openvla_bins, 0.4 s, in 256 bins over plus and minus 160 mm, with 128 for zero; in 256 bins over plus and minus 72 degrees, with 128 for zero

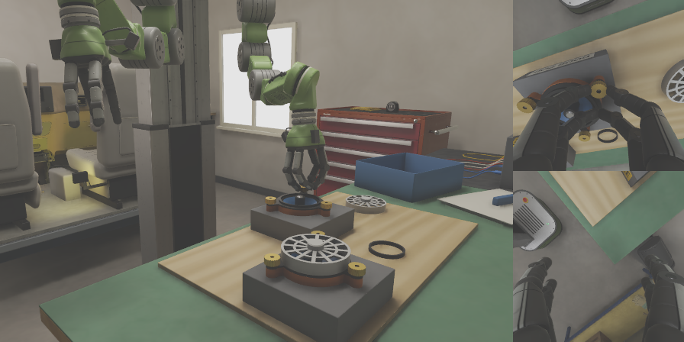R -274 -91 655, 12 98 15, 17 13 -98, 126, tips 18 -74 147, 18 74 147, -18 74 147, -18 -74 147. L 126 35 935, 7 99 9, 87 -10 48, 18, tips 18 17 147, 18 -17 147, -18 -6 142, -18 6 142. Base. Camera 351, 1 -97 -23

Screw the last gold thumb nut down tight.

128 128 128 128 128 128 255 128 128 128 128 128 128 128 128 128 128 128 128 117 127 128 127 212 148 7 128 128 128 128 128 128 128 128 128 128 128 128 128 128 128
